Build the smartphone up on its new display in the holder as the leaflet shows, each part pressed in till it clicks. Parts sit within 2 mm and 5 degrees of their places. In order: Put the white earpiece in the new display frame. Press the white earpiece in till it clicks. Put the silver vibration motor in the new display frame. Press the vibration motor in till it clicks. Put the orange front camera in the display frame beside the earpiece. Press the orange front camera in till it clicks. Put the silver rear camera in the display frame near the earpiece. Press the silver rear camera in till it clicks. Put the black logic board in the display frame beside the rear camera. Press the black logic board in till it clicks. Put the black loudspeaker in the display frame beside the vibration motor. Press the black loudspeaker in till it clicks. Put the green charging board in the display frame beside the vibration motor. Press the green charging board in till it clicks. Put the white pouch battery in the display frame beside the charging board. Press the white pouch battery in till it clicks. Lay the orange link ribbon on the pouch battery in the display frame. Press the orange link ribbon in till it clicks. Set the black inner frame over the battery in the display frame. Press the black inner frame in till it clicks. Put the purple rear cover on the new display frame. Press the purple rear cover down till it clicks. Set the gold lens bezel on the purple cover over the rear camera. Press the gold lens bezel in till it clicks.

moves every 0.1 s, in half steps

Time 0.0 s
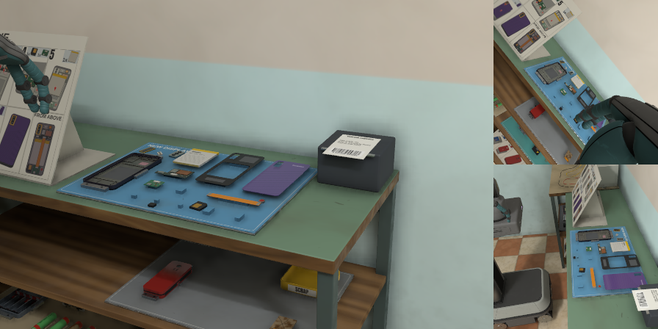C521 R433551427500600500536500593081t513490603i518589604m503590605e355490431

R501500503
B501497500
B503490498
B506480497
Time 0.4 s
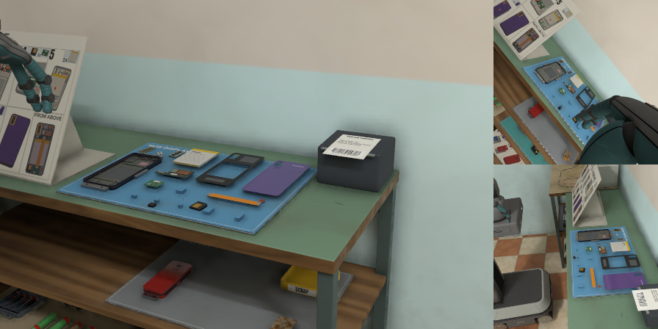C521 R435551426500600500537500593081t513490603i518589604m503590605e357489431

B508470495
B511460494
B513451492
R504500500 B516444491
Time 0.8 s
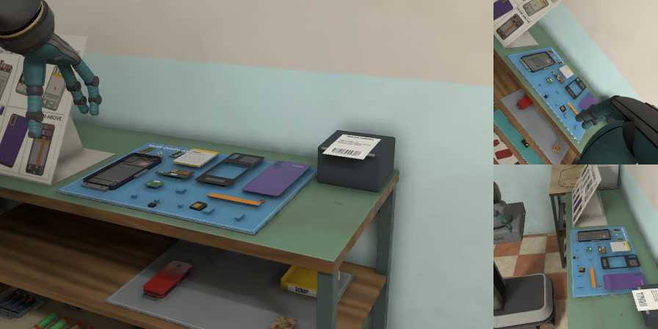C521 R452551423500600500538500592081t513490603i518589604m503590605e372489429

B517438490
B518434489
B519431488
B520429488
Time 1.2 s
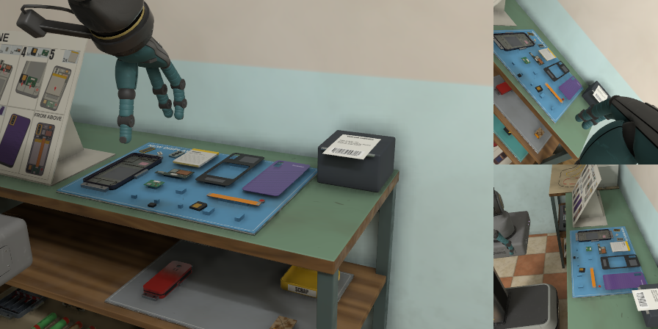C521 R480551416500600500541500591081t513490603i518589604m503590605e400490425

B520429489
B519432489
B517436490
B516441490
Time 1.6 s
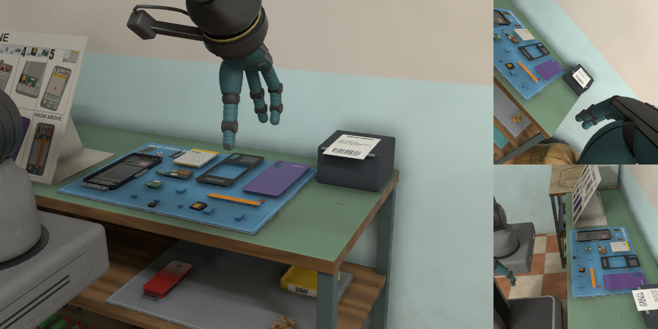C521 R508551409500600500544500590081t513490603i518589604m503590605e428490420

B514447491
B513455493
B510465495
B507475496
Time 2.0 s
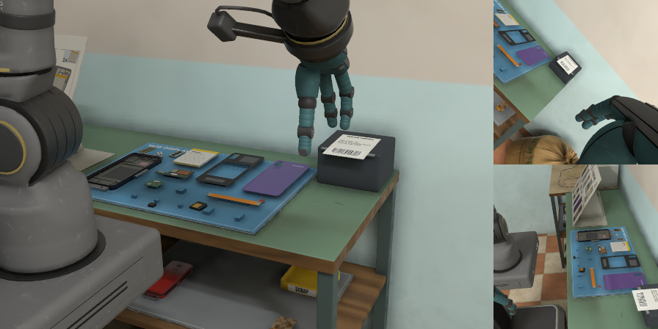C521 R526551404500600500546500589081t513490603i518589604m503590605e448490416

B504485497
hold
hold
hold
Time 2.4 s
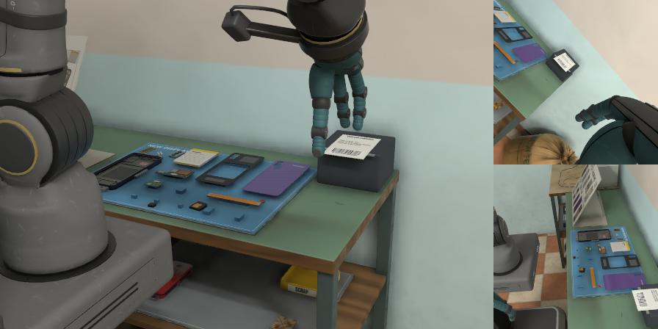C521 R528551403500600500546500589081t513490603i518589604m503590605e452490415

hold
hold
hold
Ri499500500m500489500
Ri497500500m500467492
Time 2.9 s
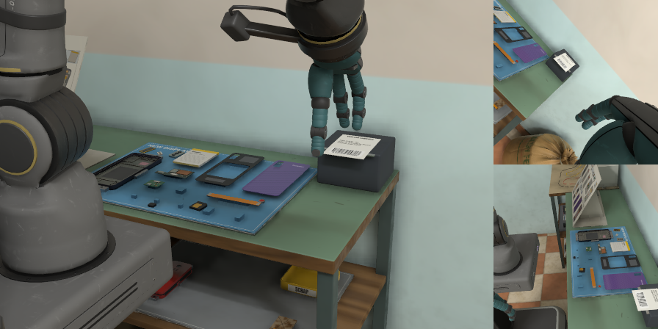C521 R528551403500600500546500589081t513490603i518589604m503587605e452490415

Ri496500500m501452473
Ri496500500m502460461
Rm502480466
hold
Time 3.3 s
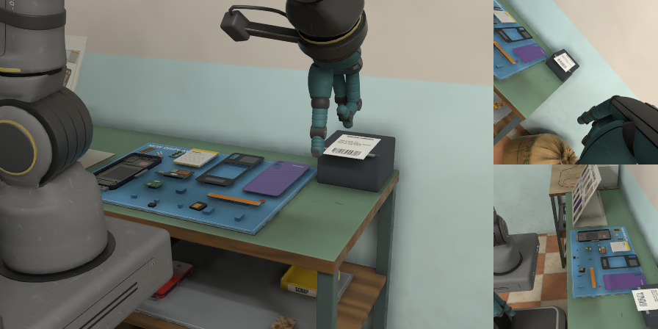C521 R528551403500600500546500589061t513490603i513588604m505537569e452490415

hold
hold
R503500504
R510508520496496503500
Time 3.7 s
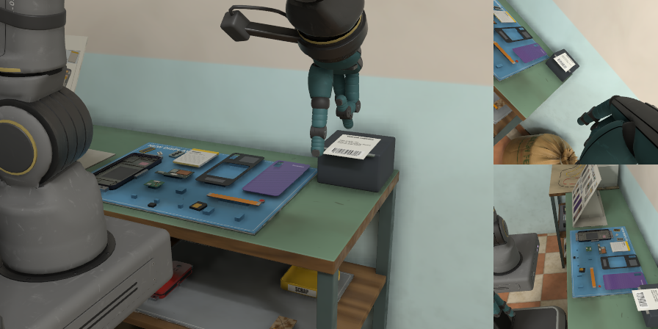C521 R528551403500600500546500589060t513490603i513588604m505537563e452490415

R527524555491490509500
R547546606485480517500
R561568666476470522500
R559586731473460520500
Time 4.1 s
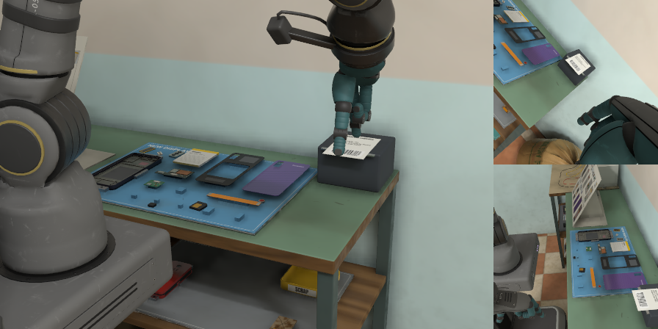C521 R536559422490599489533513593060t513490603i513588604m505537563e459491416

R535598797472452513500e592532554
R488606855478446505500e590542577
R425602896490444498500e578552596
R346592912504444495500e560560617
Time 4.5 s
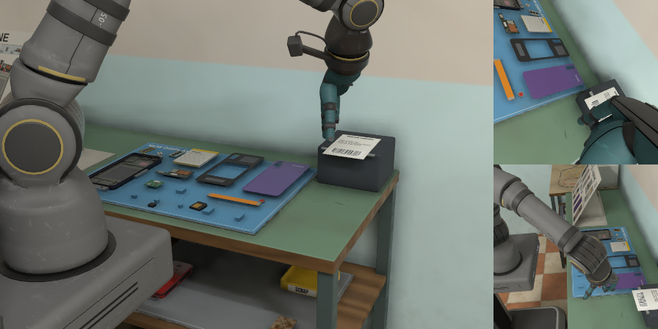C521 R536575473490596474506527596060t513489603i513588604m505537563e475498429

R274572897519450498500e536566625
R219548854530456507500e514566626
R196524790535464514500e495562615
R206504718535472521500e484554596
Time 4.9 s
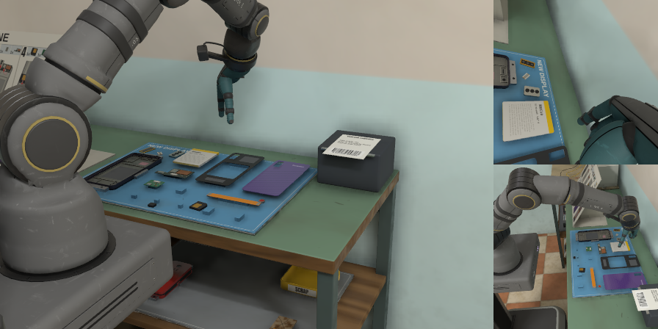C521 R487586542493599486476512596060t513490603i513588604m505537563e479509451

R248492651529480523500e479544574
R317488593521486521500e483534550
R396490546514492513500
R458494518
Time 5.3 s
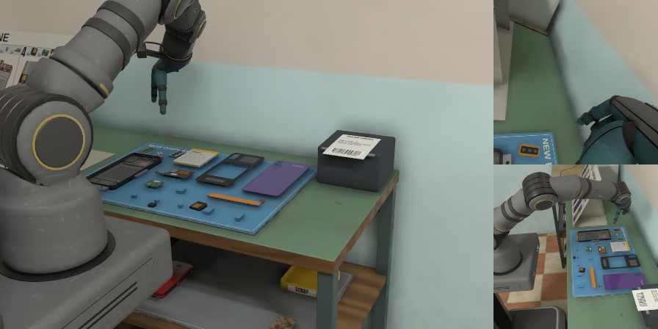C521 R456584558484599496467498594060t513490603i513588604m505537563e476516461

hold
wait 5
R503498499
hold
hold
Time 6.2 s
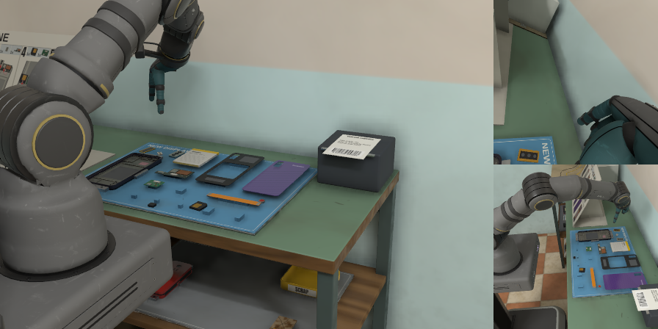C521 R456584559483599497467497594060t513489603i513588604m505537563e476516461

hold
R501504498t500502501i500497501
R501510498t500508501i500492499
R502520496503498499500t500510498i500488493
R502524496504496497500t500512494i500488489
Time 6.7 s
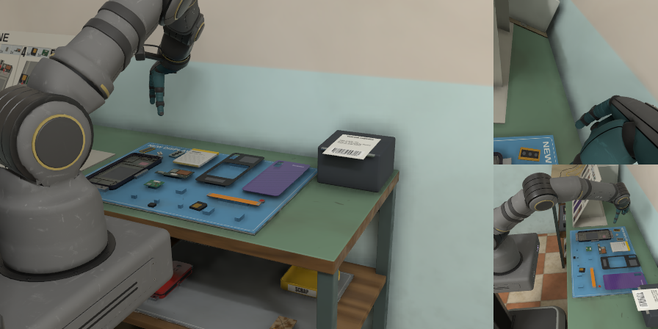C521 R456586559483599497467497594050t512495604i513578604m505537563e476516461

R500532496504494495500i500490488
R500538496503494493500i501490492
R500544496503494493500t497498492i501490496
R500546496504494491500i501491499
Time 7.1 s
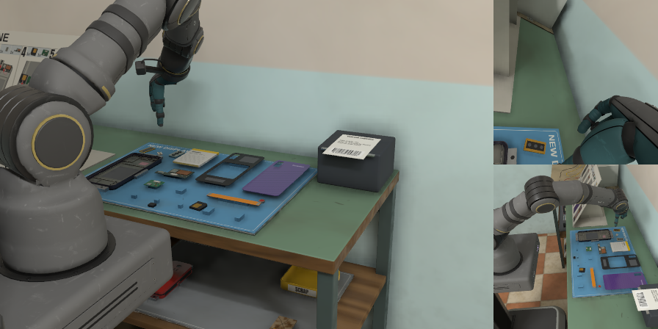C521 R456592558487599499464496593029t514509604i514564591m505537563e477518462

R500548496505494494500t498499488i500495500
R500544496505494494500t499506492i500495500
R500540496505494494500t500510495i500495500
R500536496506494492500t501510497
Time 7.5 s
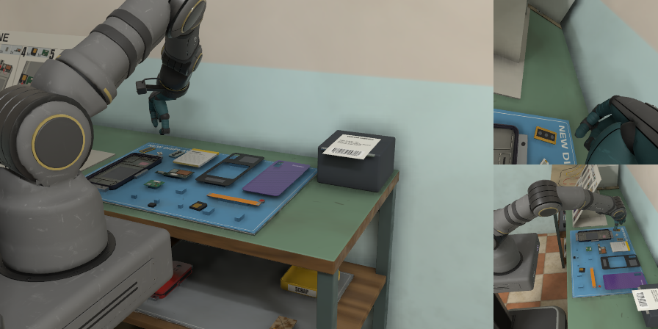C521 R456600557491600502460495592022t513512592i514557591m505537563e479521463

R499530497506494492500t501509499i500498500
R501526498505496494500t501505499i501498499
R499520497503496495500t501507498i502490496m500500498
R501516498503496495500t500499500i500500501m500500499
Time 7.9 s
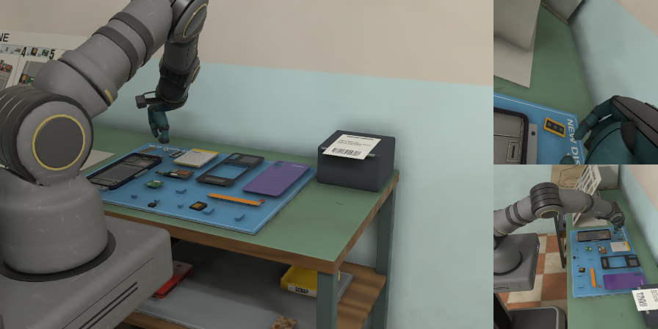C521 R456605557495600504457494590011t514521590i515553590m506537562e479523464

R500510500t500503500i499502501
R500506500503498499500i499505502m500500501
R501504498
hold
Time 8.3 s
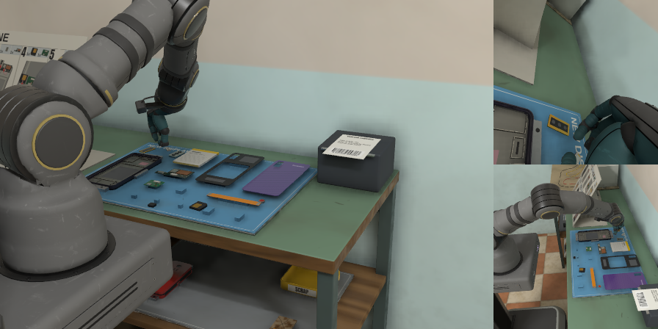C521 R456607557497600505456494589009t514524590i515555592m506537562e479523464

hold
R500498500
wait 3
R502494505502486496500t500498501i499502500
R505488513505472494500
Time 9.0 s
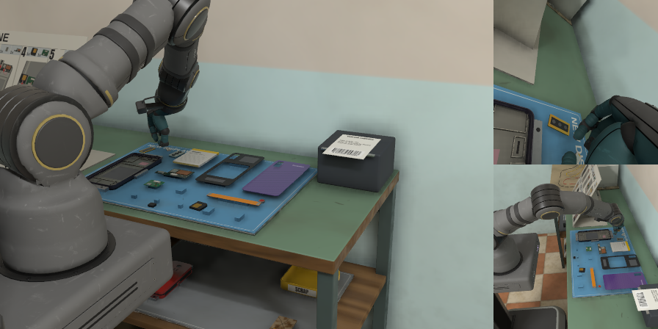C521 R456607557496600506455493589009t514524590i515555592m506537562e480524464

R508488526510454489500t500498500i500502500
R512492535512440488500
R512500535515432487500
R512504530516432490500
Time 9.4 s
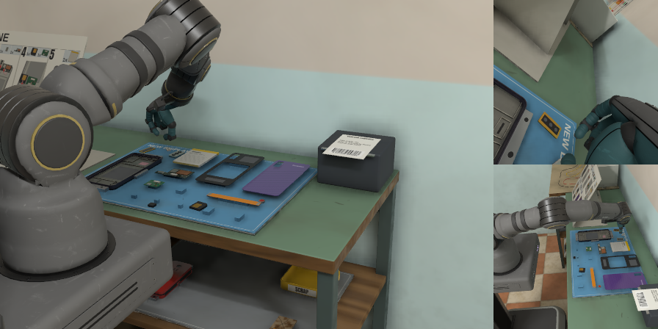C521 R457605563501599512428493569012t514522590i514557592m506537562e483534468

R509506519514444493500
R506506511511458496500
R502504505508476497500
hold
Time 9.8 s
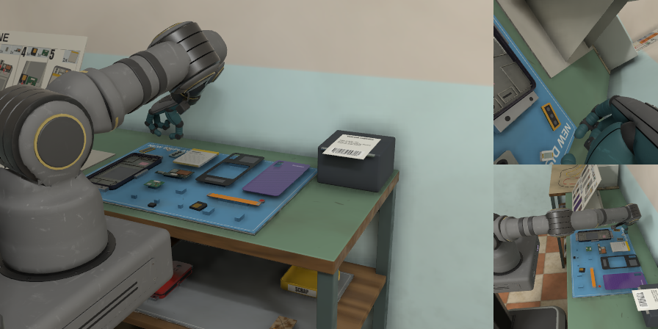C521 R459607566500598519411491545012t514522590i514557592m506537562e481544472

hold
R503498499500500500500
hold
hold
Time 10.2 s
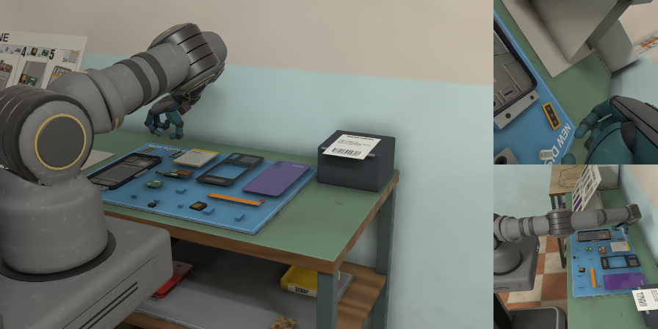C521 R459606566500598520410491544012t514522590i514557592m506537562e481544472

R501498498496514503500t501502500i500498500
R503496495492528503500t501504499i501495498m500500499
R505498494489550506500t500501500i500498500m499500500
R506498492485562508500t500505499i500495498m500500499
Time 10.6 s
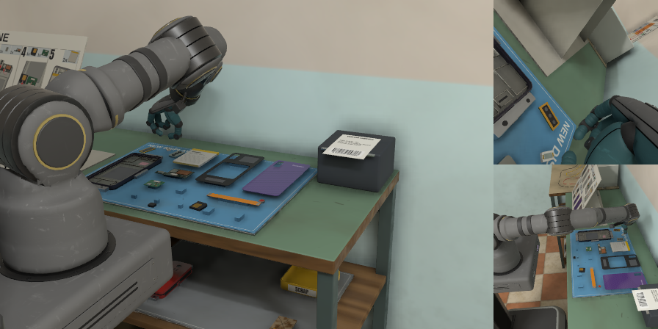C521 R459606565501599516417492556008t515525590i515554591m505537562e482540470

R506502492484572510500t500499501i500501501m500500501
R505500494485572513500
R504502495489560510500m500500501
R505500498493544510500
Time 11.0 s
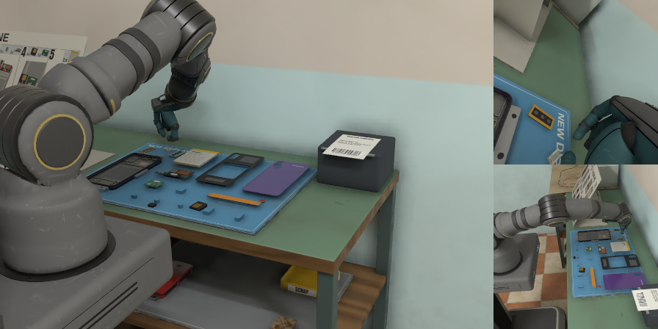C521 R460607564499600507448494585009t515524591i515554592m505537563e480530468

R503500499497526505500
hold
hold
hold
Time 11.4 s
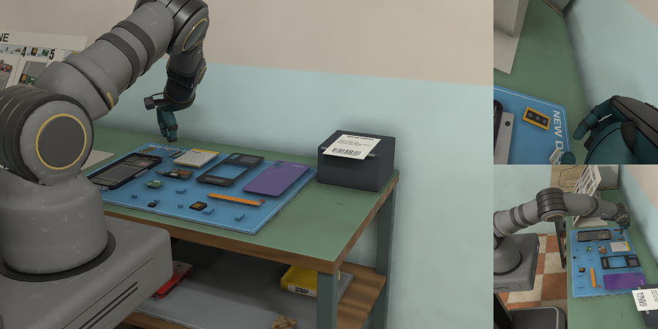C521 R460607564497600506458494591009t515524591i515555592m505537563e478528468

hold
hold
hold
R498500499
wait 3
R501508498
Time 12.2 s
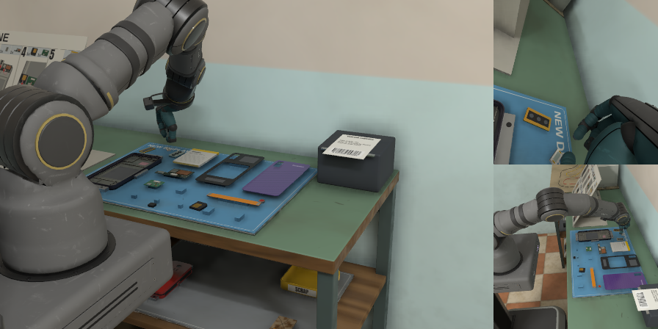C521 R460607564497600506458494591009t515524591i515555592m505537563e478528468

R503516499498500499500
R503524499
R503524499
R501522498
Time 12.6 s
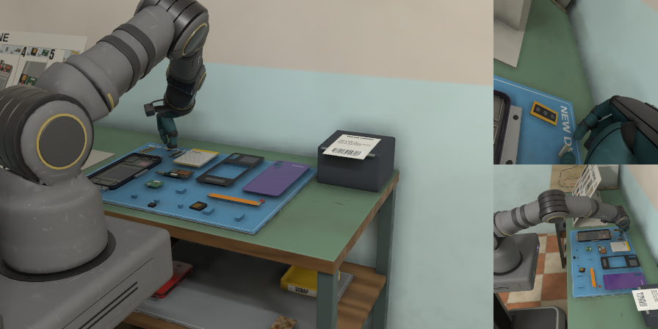C521 R460611563498600505458495591009t515524591i515555592m505537563e478530469

R503518499
R502512501
R502508501
hold
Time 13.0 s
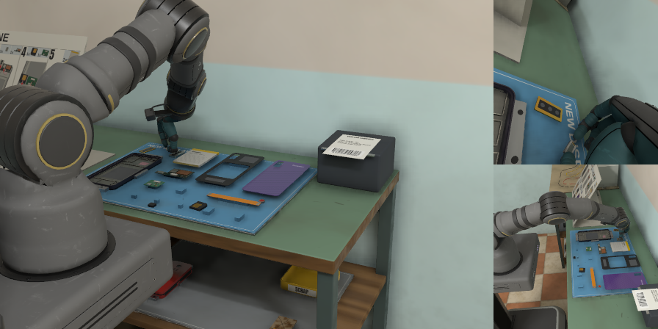C521 R460613564498600505458495591009t515524591i515555592m505537563e479531469

R501504498
Rt500503500i500497500
Rt500505500i500495500
Ri500495500
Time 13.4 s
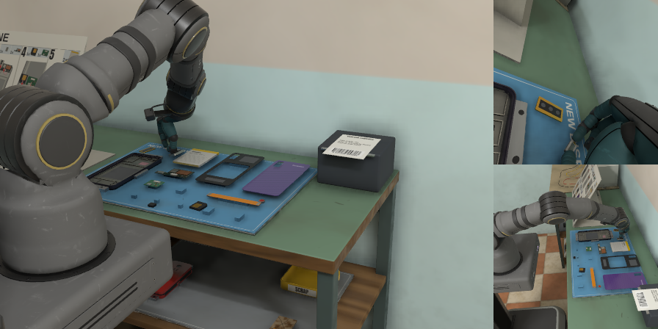C521 R460613563498600505458495591005t515526591i515551592m505537563e478531469

Ri500495500
Rt500499499i500499499
Rt500502498i501497498m500500498
Ri501497498m500500497
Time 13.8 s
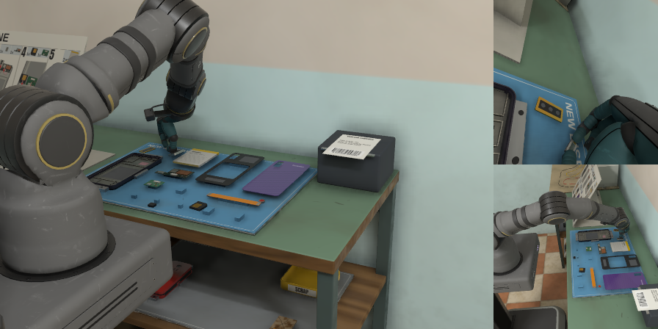C521 R460613564498600505458495591005t515526590i515551591m505537562e478531469

Rt500503499
Ri500496499m500500497
Rm500500497
hold
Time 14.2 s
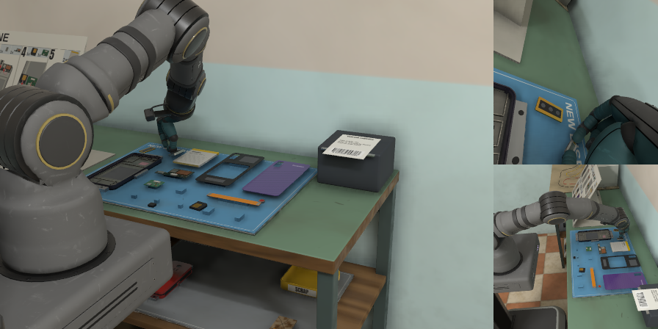C521 R460613564498600505458495591005t515526590i515550591m505537558e478531469

Rm500500497
R503502499
R503494499
R502486496499498502500t501504499m500501498
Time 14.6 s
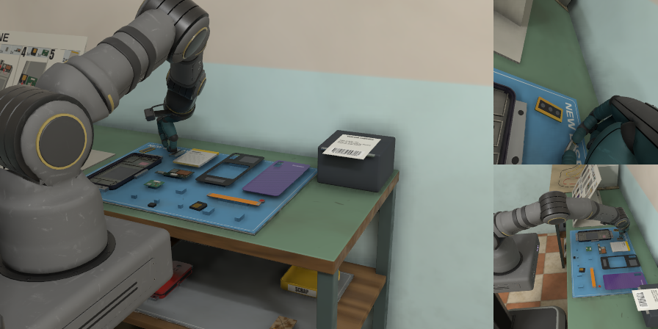C521 R460613563498600505458495591005t515526590i515550592m505537556e478531469

R496474489499486502500
R489468477500468500500
R472468456500444500500
R461472437502428501500
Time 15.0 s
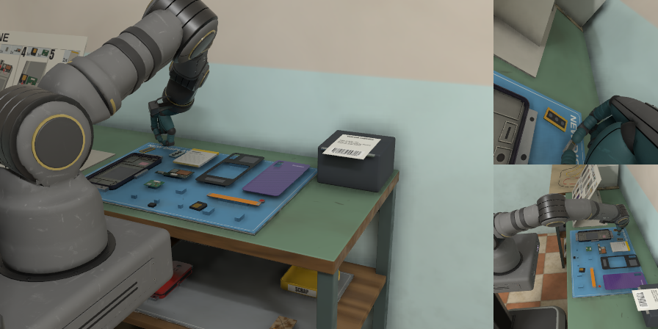C521 R458608560497600504444495583006t515526591i515550592m505538554e482530467

R457482431501418503500
R462490436501418503500
R474500452499430502500
R481506469500448500500
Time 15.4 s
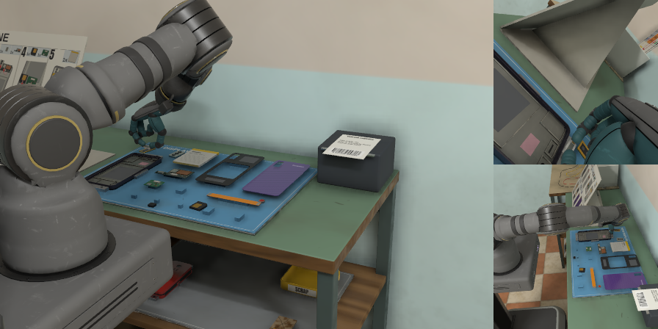C521 R451606549495600503411494545006t515526591i515550592m505538554e487535464

R492506485500470500500
hold
R499500497497496501500t500503499i501498499m500499502
hold
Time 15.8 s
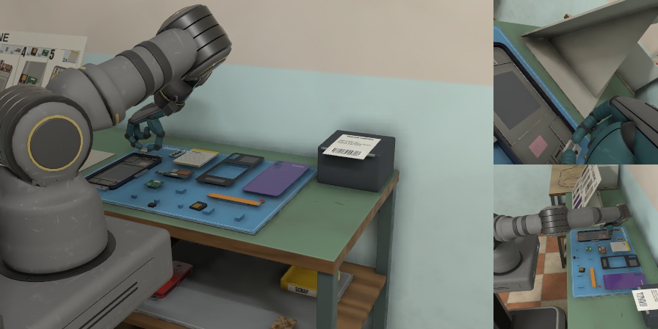C521 R450607547494600502407494536005t515526591i515550592m505537555e486537466

hold
Rm500500501
R502500501
R502508501
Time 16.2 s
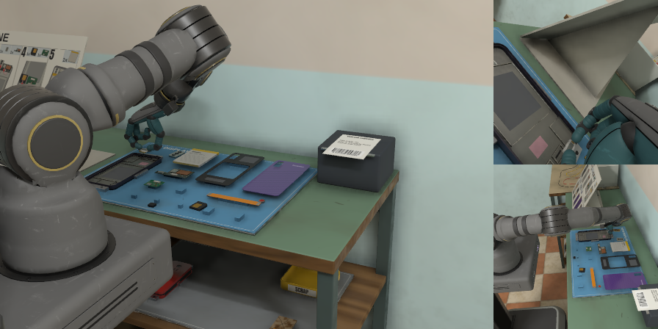C521 R450607547494600502407494536005t515526591i516550592m505537556e486537466

R502514501501500498500
R502518501
R501516503
R500512500
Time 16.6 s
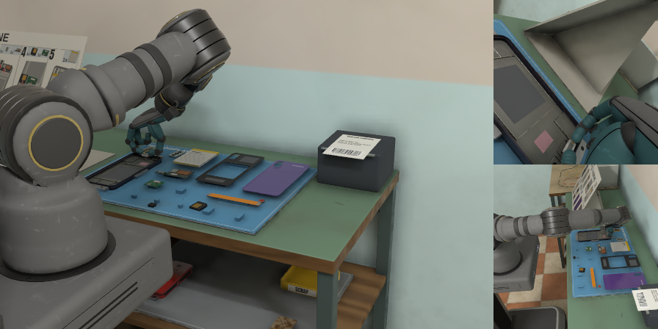C521 R450610548495600502407495536005t515526591i516550592m505537556e486539466

R500508500t500502499i500498499
Rt500501500i500499500
R500502500t500499500i500501500
Rt500498500i500502500
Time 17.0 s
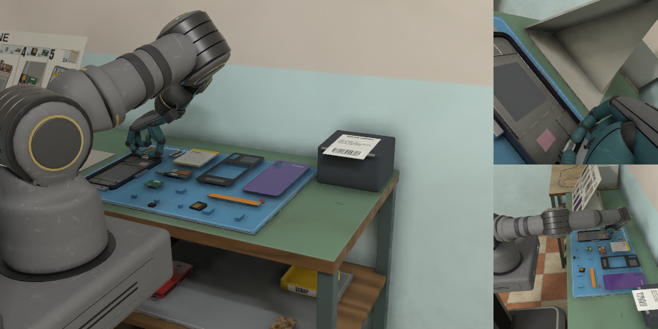C521 R450611548495600502407495536005t515526591i516550592m505537556e486539467

Rt500497500i500503500
Rt500499500i500503500m500500502
Ri499502500m500500504
Rm500500505
